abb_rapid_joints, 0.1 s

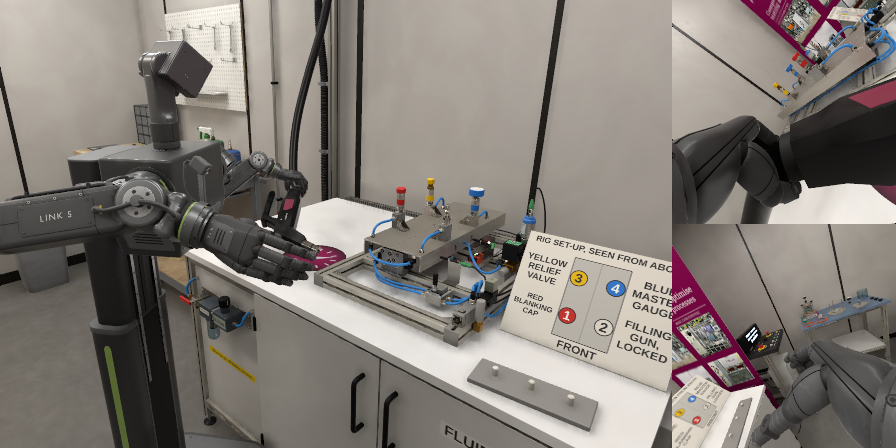R joints 77 113 -64 127 75 -31 103, 454 -407 405, 67 60 -43, 67 -74 0, 81, tips 13 -10 103, 18 89 104, 3 90 105, -11 90 102, -24 88 86. L joints -41 26 82 116 80 -66 -37, 224 612 193, 35 22 -91, -92 -11 -38, 14, tips 10 -13 102, 18 -39 104, 3 -40 105, -10 -50 102, -24 -54 91. Torso joints 779. Base. Camera 613 -989 650, -15 93 -33, 99 16 0
T_ROB_R: MoveAbsJ [76.5,112.6,-64.0,127.2,75.2,-30.7,102.9], vmax, fine, tool0;
T_ROB_R: g_MoveTo 80.6;
T_ROB_R: Set_thumb [12.6,-10.4,103.3];
T_ROB_R: Set_index [17.7,89.0,104.2];
T_ROB_R: Set_middle [3.3,89.7,105.3];
T_ROB_R: Set_ring [-10.5,90.0,102.1];
T_ROB_R: Set_little [-23.6,87.9,85.7];
T_ROB_L: MoveAbsJ [-41.0,26.4,81.6,116.0,80.3,-66.0,-37.4], vmax, fine, tool0;
T_ROB_L: g_MoveTo 14.0;
T_ROB_L: Set_thumb [10.1,-13.0,102.3];
T_ROB_L: Set_index [18.0,-39.2,103.9];
T_ROB_L: Set_middle [2.9,-40.0,105.4];
T_ROB_L: Set_ring [-10.1,-49.7,102.1];
T_ROB_L: Set_little [-23.7,-54.0,91.5];
Set_torso [778.8];
Set_base [0.0,0.0,0.0];

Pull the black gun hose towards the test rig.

T_ROB_R: MoveAbsJ [76.5,112.9,-64.3,127.1,75.6,-30.2,102.4], vmax, fine, tool0;
T_ROB_R: Set_thumb [12.5,-10.3,103.3];
T_ROB_R: Set_index [17.8,89.0,104.3];
T_ROB_R: Set_middle [3.3,89.6,105.3];
T_ROB_R: Set_ring [-10.6,89.9,102.2];
T_ROB_R: Set_little [-23.7,87.8,85.8];
T_ROB_L: MoveAbsJ [-40.9,28.4,80.6,116.4,79.5,-66.1,-35.5], vmax, fine, tool0;
T_ROB_L: g_MoveTo 0.0;
T_ROB_L: Set_thumb [18.2,-60.2,81.5];
T_ROB_L: Set_index [14.8,-14.0,88.5];
T_ROB_L: Set_middle [5.0,-26.9,96.2];
T_ROB_L: Set_ring [-9.8,-43.5,100.1];
T_ROB_L: Set_little [-23.3,-51.7,91.5];
Set_base [2.5,-4.3,1.2];
